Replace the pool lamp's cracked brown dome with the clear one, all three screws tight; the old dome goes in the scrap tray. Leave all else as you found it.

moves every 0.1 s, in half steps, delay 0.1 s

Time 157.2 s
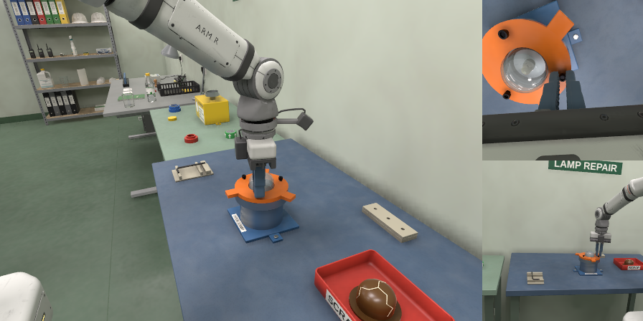C525 R506578378500600500488500401009e441475328

R500500500499628498500
R500500500497630500500
R500500500498630501500
R500500500500628500500
R500500500500628500500
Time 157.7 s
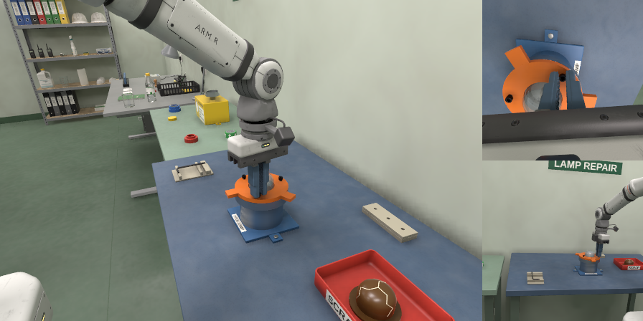C525 R506578377500600500405500468009e440475328

R500500500498628501500
R500500500498630501500
R500500500498630501500
R501500502499630498500
R501500502499628498500
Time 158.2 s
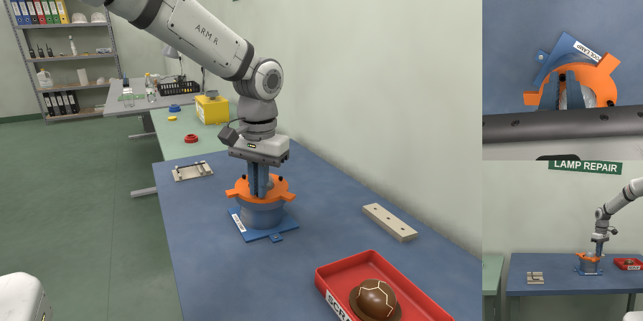C525 R506578378500600500430500572009e440475328

R502500499500628500500
R502500499500628500500
R502500499500630500500
R502500499499630498500
R502500499497630500500
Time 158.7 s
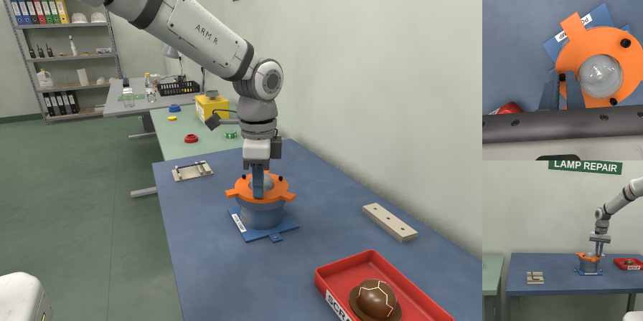C525 R506578378500600500534500594009e440475328

R502500499497628500500
R502500499500628500500
R502500499500628500500
R502500499499630498500
R502500499497630500500
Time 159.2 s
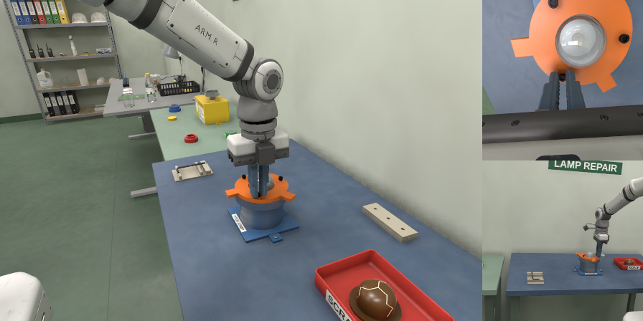C525 R506578378500600500599500510009e440475328

R502500499498628501500
R502500499500620500500
R502500499500580500500
hold
hold
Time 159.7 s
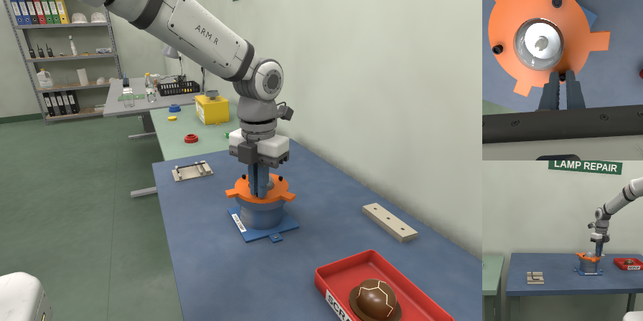C525 R506579378500600500577500436009e441475328

hold
R500500500500500500510
R500500500500500500507
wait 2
R499500498500472500500
R499500498500426500500
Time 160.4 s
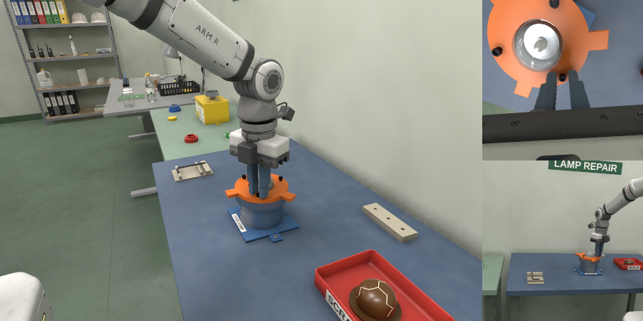C525 R506579378500600500577500436016e441475328

R500500500500388500500
R500498500500372500500
R500498500502370499500
R500498500503372500500
R500500500501372502500
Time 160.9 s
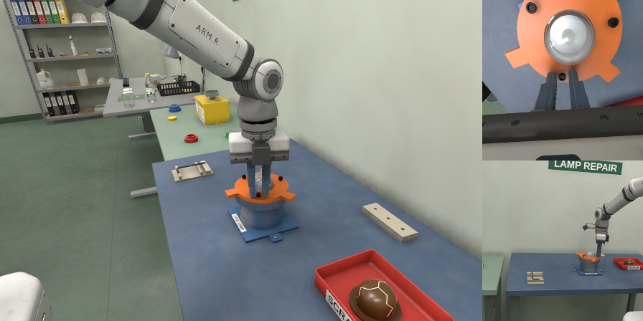C525 R506578378500600500596500529016e440475328

R500500500500372500500
R500500500500370500500
R499500498502370499500
R500500500501370502500
R500500500501372502500
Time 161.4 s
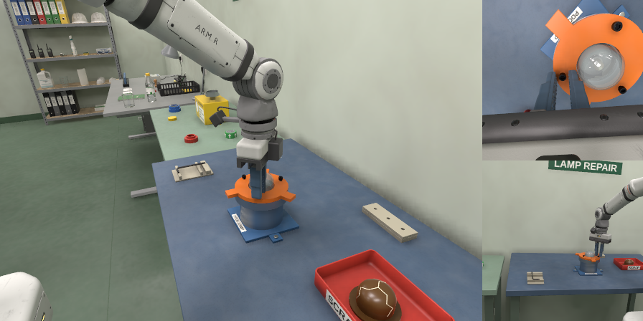C525 R506579377500600500515500599016e440475328

R500500500500372500500
R500500500502372499500
R500498500502370499500
R500498500500370500500
R499500498500372500500
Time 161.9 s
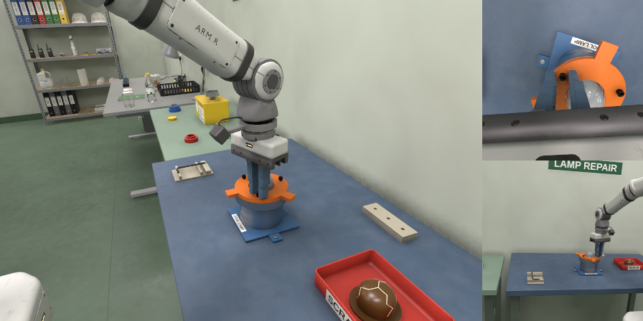C525 R506579378500600500418500557016e440475328

R498500501500372500500
R500500500501372502500
R500500500501370502500
R500500500502370499500
R500500500502370499500
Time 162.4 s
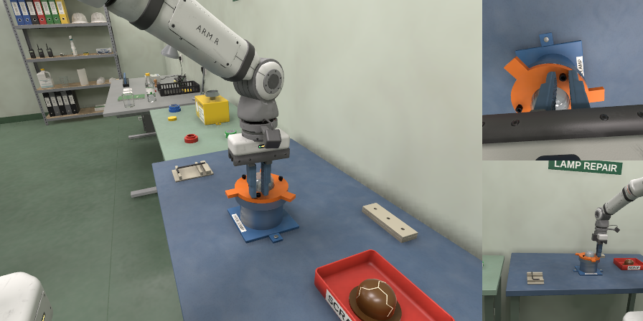C525 R506579378499600500413500451016e441475328

R500498500502372499500
R500500500500372500500
R499500498500372500500
R499500498500370500500
R500498500501398502500
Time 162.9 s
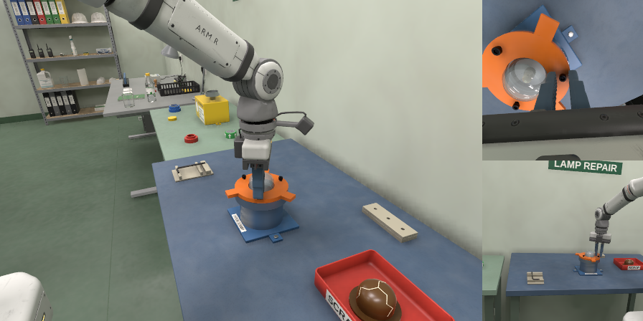C525 R506579378500600500506500400016e440475328

R500498500501446502500
hold
hold
hold
R500500500500500500485
hold
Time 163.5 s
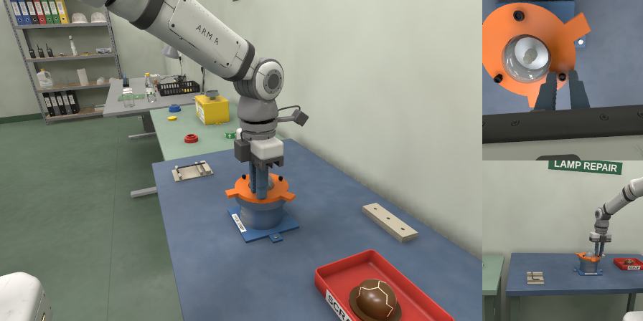C525 R506579377500600500541500409016e441475328

hold
hold
hold
hold
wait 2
R500500500499526498500
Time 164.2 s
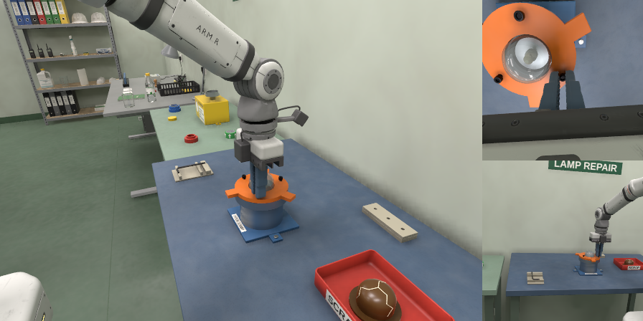C525 R506579378500600500541500409008e441475328

R500500500499574498500
R500500500500612500500
R500500500500626500500
R500500500499628498500
R500500500497630500500
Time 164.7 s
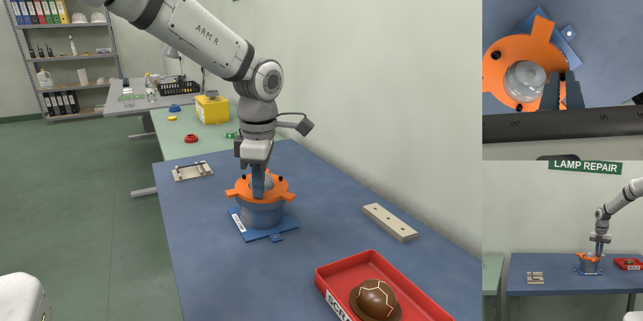C525 R506579378500600500456500410008e440475328

R500500500498630501500
R500500500500630500500
R500500500500628500500
R500500500497628500500
R500500500498628501500
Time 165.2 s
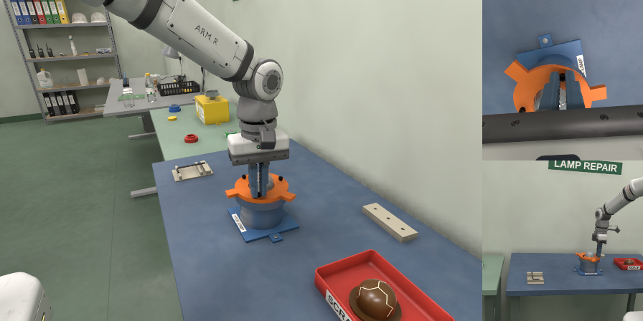C525 R506579378500600500400500501008e440475328

R500500500498630501500
R500500500500630500500
R500500500500630500500
R500500500499628498500
R500500500497628500500
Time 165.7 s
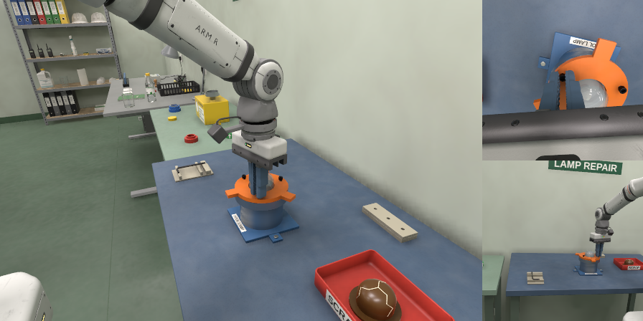C525 R506579378500600500458500591008e440475328

R500500500498628501500
R500500500500630500500
R502500499499630498500
R502500499499628498500
R502500499500628500500
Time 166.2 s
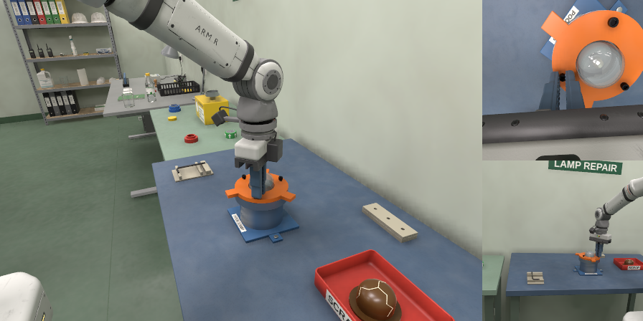C525 R506579378500600500563500578008e441475328

R502500499500630500500
R502500499497630500500
R502500499497628500500
R502500499497628500500
R500500500499628498500
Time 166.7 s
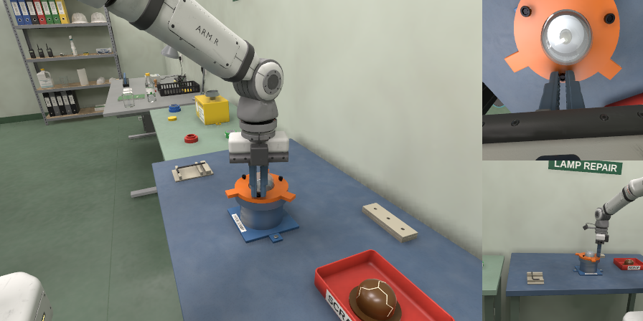C525 R506579378500600500597500477008e441475328

R500500500499602498500
R500500500500554500500
R500500500500518500500
hold
hold
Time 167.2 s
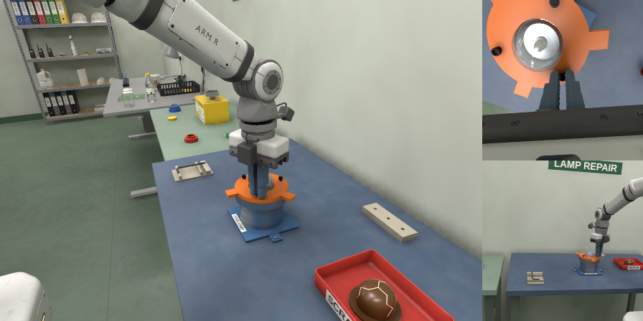C525 R506579378500600500576500435008e441475328

R500500500500498500510
R500500500500498500507
hold
hold
R500498500500492500500
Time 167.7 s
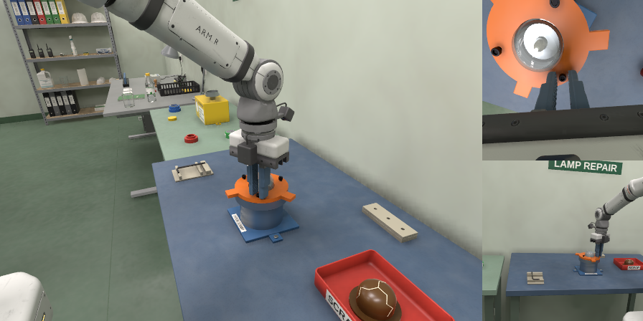C525 R506579378500600500577500436015e441475328

R500498500500452500500
R500500500500404500500
R500500500500378500500
R500500500503372500500
R500500500503370500500
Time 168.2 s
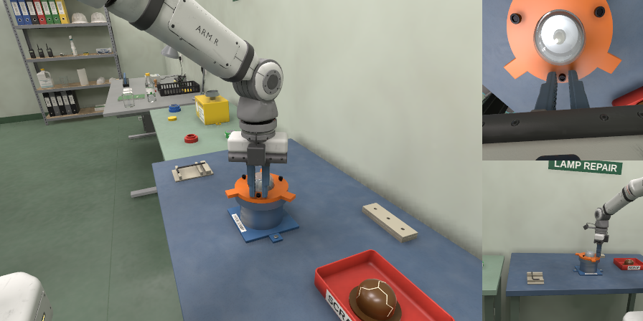C525 R506579378500600500600500507015e441475328

R499500498500370500500
R499500498500372500500
R500498500500372500500
R502498499501372502500
R500500500501370502500
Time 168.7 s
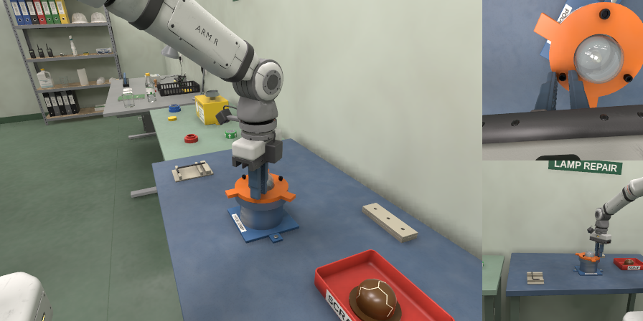C525 R506579378500600500537500593015e441475328

R500500500501370502500
R500500500502370499500
R500500500502372499500
R498500501500372500500
R500500500500372500500
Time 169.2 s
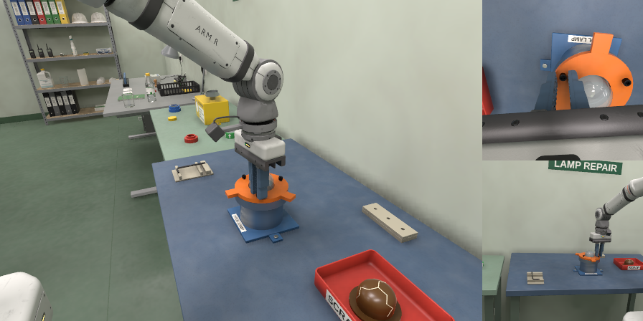C525 R506579378500600500433500574015e441475328

R500500500500370500500
R499498498501370502500
R500498500501372502500
R500500500503372500500
R500500500502372499500
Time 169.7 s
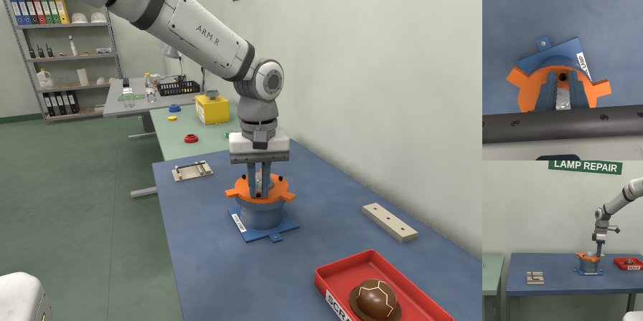C525 R506579378500600500404500471015e441475328

R499500498502370499500
R500500500500370500500
R500500500500372500500
R500498500500372500500
R500498500503370500500
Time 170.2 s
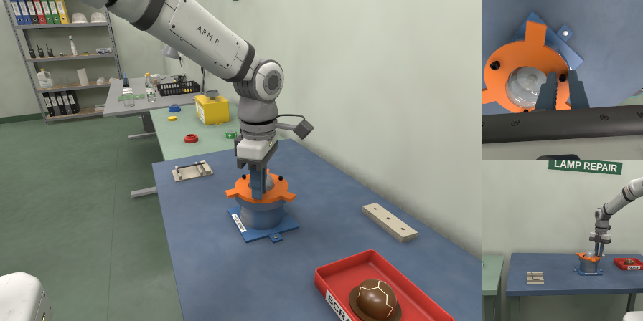C525 R506579378500600500484500401015e441475328

R500500500503378500500
R500500500500422500500
R500500500500468500500
R500500500500494500500
hold
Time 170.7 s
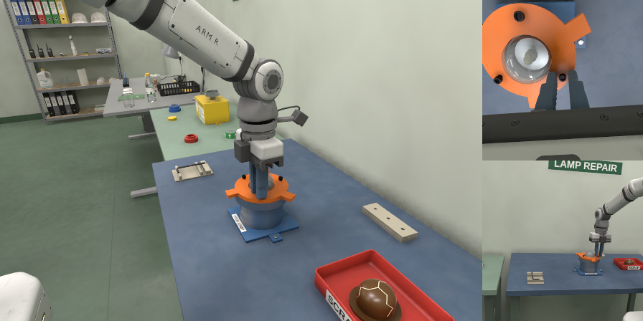C525 R506579378500600500541500409015e441475328

hold
R498498501500500500485
hold
hold
hold
hold
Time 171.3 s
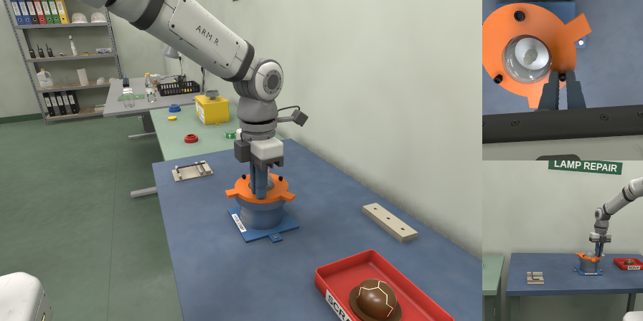C525 R506579378500600500541500409009e441475328

hold
R499500498500528500500
R499500498500574500500
R500500500500612500500
R500500500500626500500
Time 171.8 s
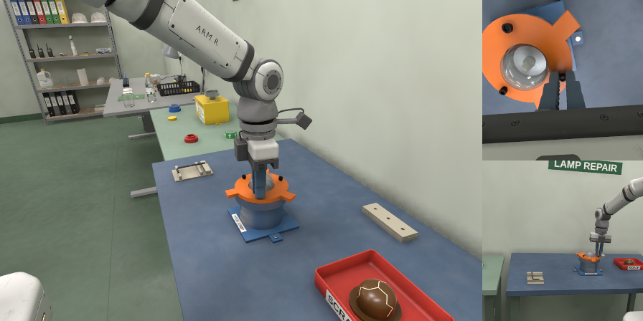C525 R506579378500600500499500400009e441475328

R500500500498630501500
R500500500498630501500
R500500500497628500500
R500500500497628500500
R500500500499628498500
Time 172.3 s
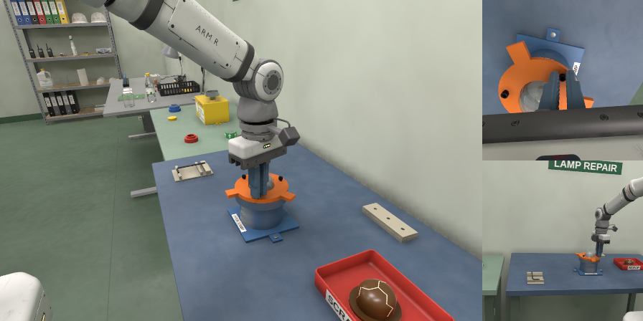C525 R506579377500600500410500457009e441475328

R500500500500630500500
R500500500500630500500
R500500500500630500500
R501500502498628501500
R501500502498628501500
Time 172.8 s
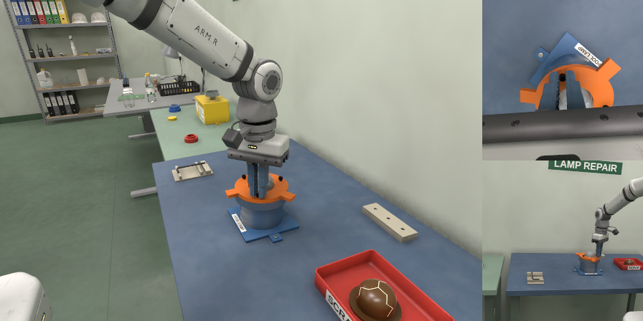C525 R506579377500600500423500563009e440475328

R501500502500628500500
R503500500499630498500
R502500499499630498500
R502500499499628498500
R502500499499628498500
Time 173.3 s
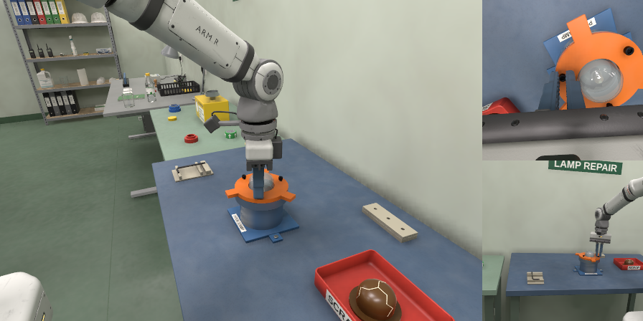C525 R506579378500600500523500597009e441475328

R502500499500628500500
R502500499500630500500
R502500499497630500500
R502500499497630500500
R502500499497628500500
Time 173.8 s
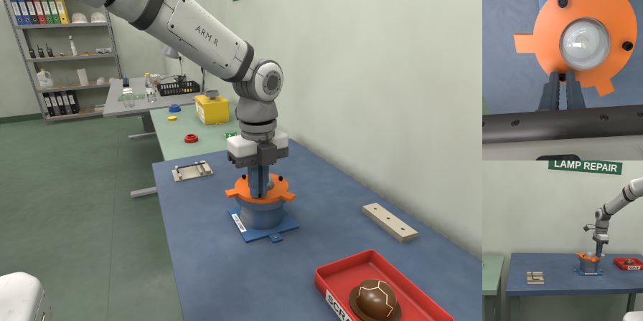C525 R506579378500600500598500521009e441475328

R502500499500628500500
R502500499500628500500
R502500499500602500500
R502500499498556501500
hold
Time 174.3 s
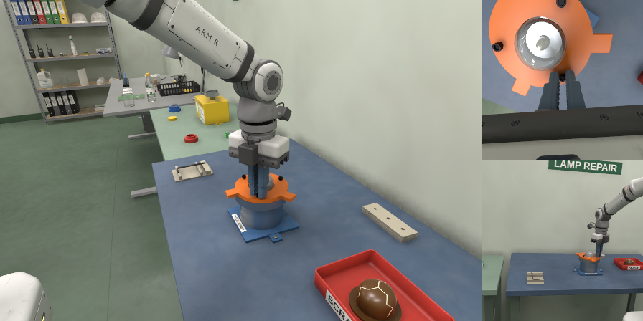C525 R506579378500600500577500436009e441475328

hold
hold
R499500498499498498510
R499500498499498498507
hold
hold
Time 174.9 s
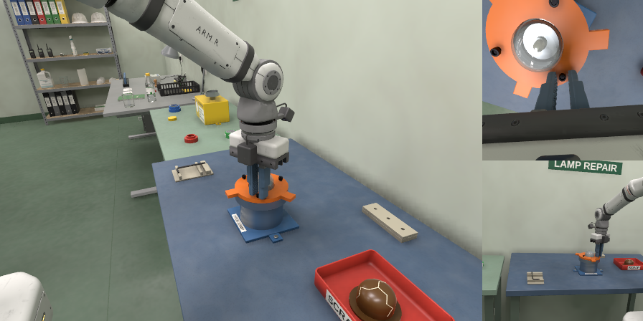C525 R506579377500600500577500436019e441475328

R500500500500476500500
R500500500503434500500
R500500500503400500500
R500498500500386500500
R500498500500384500500
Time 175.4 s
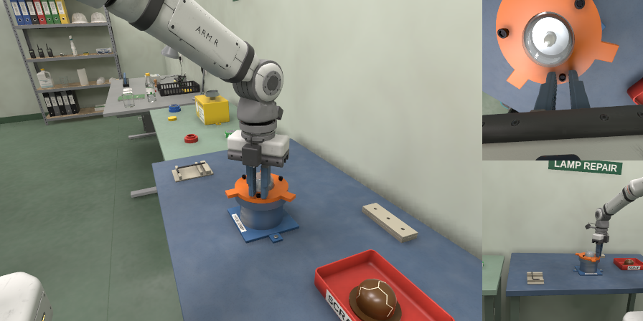C525 R506579377500600500598500479016e441475328

R500500500500384500500
R502500499501386502500
R500500500501386502500
R500500500501384502500
R500500500502384499500
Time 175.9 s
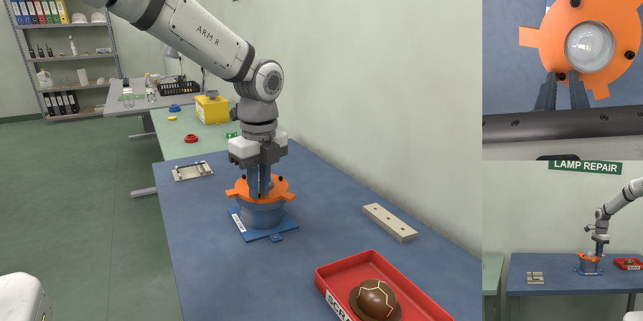C525 R506579378500600500570500571016e441475328

R500500500502408499500
R498498501500452500500
R499498498500486500500
R500500500
hold
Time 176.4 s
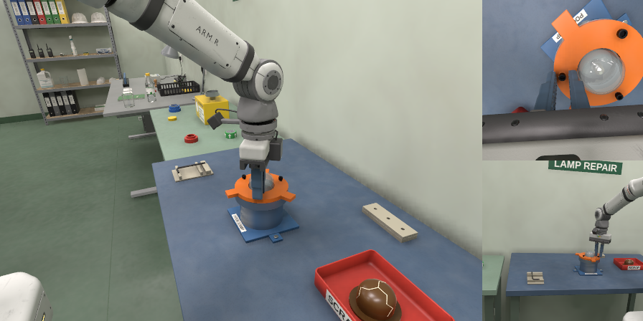C525 R506579378500600500526500597016e441475328

R500500500500500500485
hold
hold
hold
R500500500500508500500
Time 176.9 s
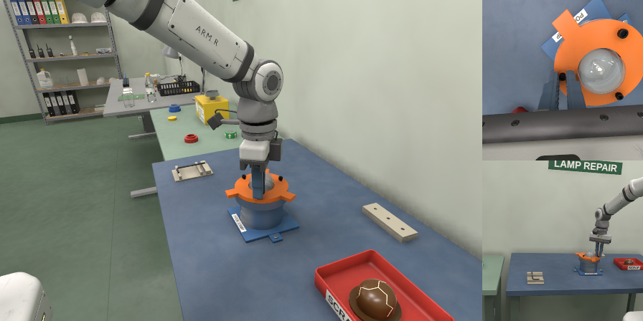C525 R506579378500600500526500597009e441475328

R500500500500546500500
R500500500498586501500
R500500500498610501500
R500500500498614501500
R500500500499614498500
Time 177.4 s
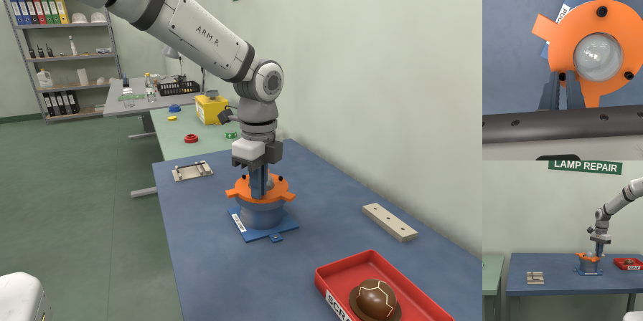C525 R506579377500600500575500566009e441475328

R500500500499614498500
R500500500500616500500
R501500502500616500500
R501500502500616500500
R501500502498608501500
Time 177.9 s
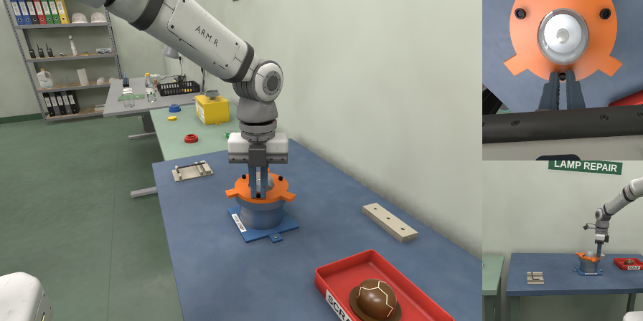C525 R506579377500600500596500472009e441475328

R501500502500570500500
R500500500500530500500
hold
hold
R500500500500500500510
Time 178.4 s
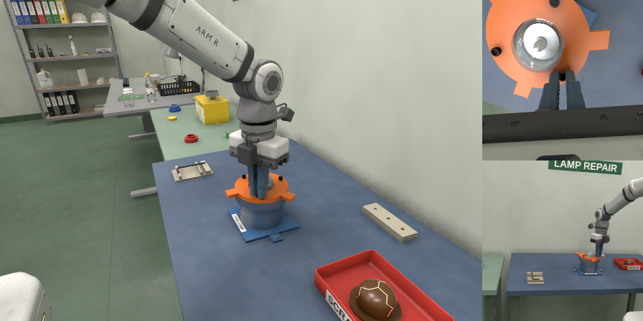C525 R506579378500600500577500436008e441475328

R500500500500500500508
hold
hold
R500496500500496500500
R500478500500474500500
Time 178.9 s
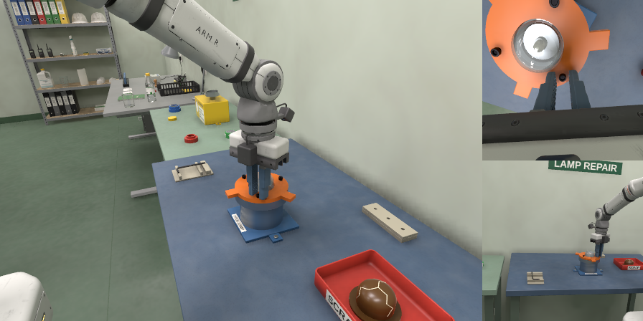C525 R506579378500600500577500436016e441475328

R500462500500448500500
R500458500500416500500
R500468500500392500500
R501478502500380500500
R502482503503378500500
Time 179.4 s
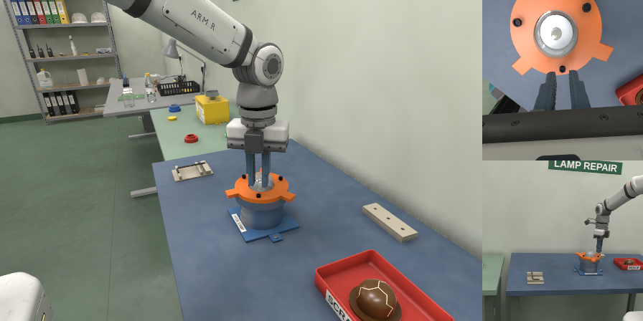C525 R506571378500600500600500494016e438473326

R506488508503378500500
R511492511500378500500
R514498515500378500500
R515498519500378500500
R516500518501378502500
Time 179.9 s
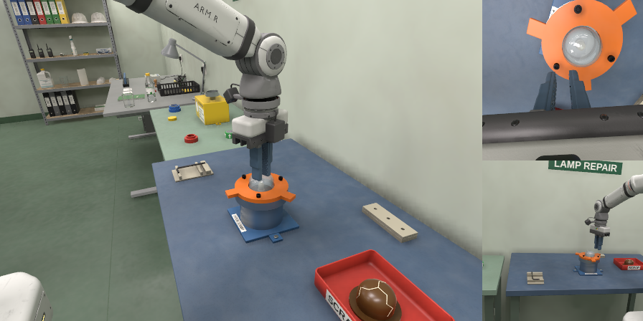C525 R509569380500600500554500584016e440475328

R515498519500378500500
R515500516501378502500
R514498517503378500500
R516500518503378500500
R515500519502378499500
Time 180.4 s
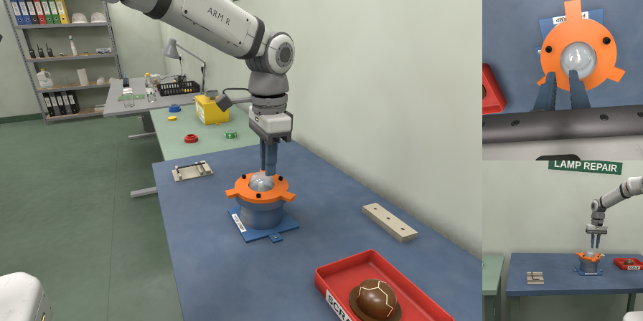C525 R512569385500600500453500588016e443478331

R515500519502378499500
R514500517500378500500
R516500518500378500500
R516498518502378499500
R515500519502378499500
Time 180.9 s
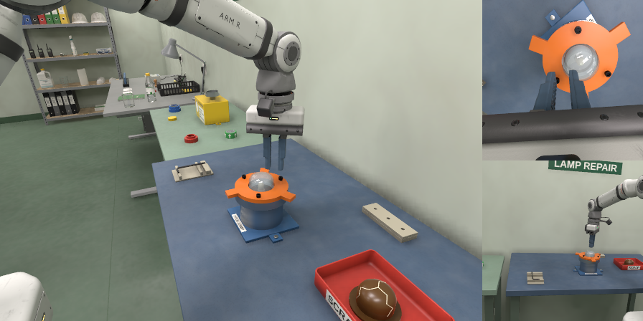C525 R516569389500600500400500502016e447482334

R514500517502378499500
R512504516500378500500
R510508513501378502500
R506512508501378502500
R504516505502378499500
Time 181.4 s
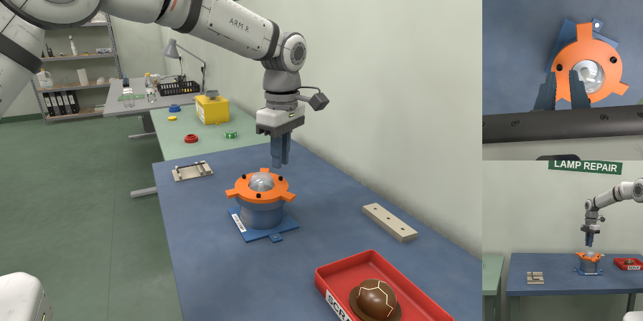C525 R519570393499600500450500413016e450486337

R503522500502378499500
R500524500502384499500
R500528500501414502500
R500528500500448500500
R499520498500476500500
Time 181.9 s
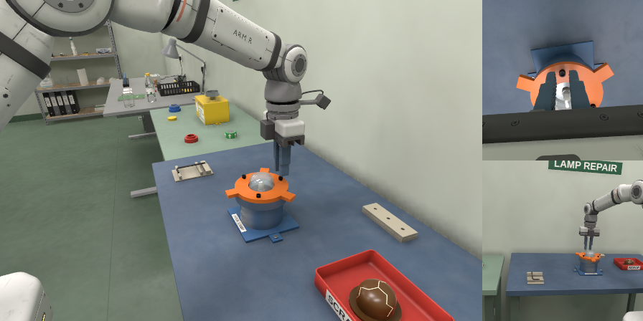C525 R520576394500600500537500407016e451488338

hold
hold
hold
hold
R498500501500500500484
R500502503500508500500
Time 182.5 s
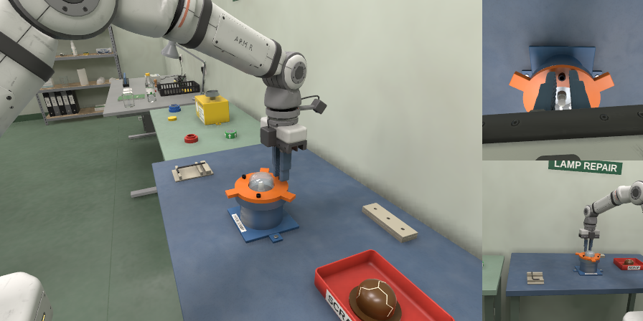C525 R520578394500600500543500410016e451488338

R500502503500550500500
R500500500500596500500
R500500500500622500500
R500500500500628500500
R500500500498630501500
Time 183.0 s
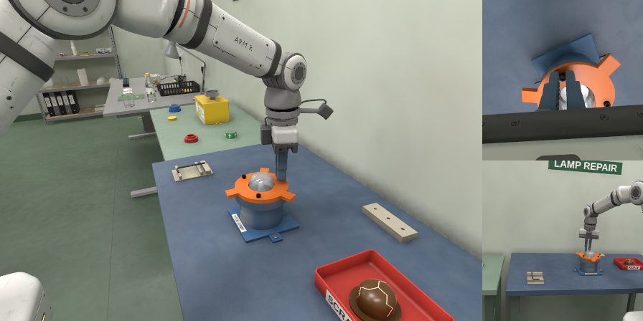C525 R520578394500600500480500402008e451488338

R500500500498630501500
R500500500497628500500
R500500500497628500500
R500500500498630501500
R500500500500630500500
